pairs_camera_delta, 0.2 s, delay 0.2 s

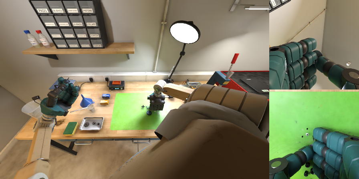R 182 163 834, 0 70 72, 1 72 -70, 0, tips 0 -14 181, 43 8 184, 14 8 184, -14 8 184, -43 8 184. L -358 -18 474, 55 -82 -12, 2 16 -99, 0, tips 0 15 179, 43 -6 183, 14 -6 183, -14 -6 183, -43 -6 183. Camera 731, 0 -71 -70

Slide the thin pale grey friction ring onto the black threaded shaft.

R: position x=+0 y=-3 z=-2 rotation rx=-0.1 ry=+0.0 rz=+0.0 thumb thumb_x=+0 thumb_y=+3 thumb_z=-1 index index_x=+0 index_y=-1 index_z=+0 middle middle_x=+0 middle_y=-1 middle_z=+0 ring ring_x=+0 ring_y=-1 ring_z=+0 little little_x=+0 little_y=-1 little_z=+0 | L: position x=+0 y=+0 z=+0 thumb thumb_x=+0 thumb_y=-5 thumb_z=-2 index index_x=+0 index_y=+2 index_z=-1 middle middle_x=+0 middle_y=+3 middle_z=-1 ring ring_x=+0 ring_y=+2 ring_z=-1 little little_x=+0 little_y=+2 little_z=-1
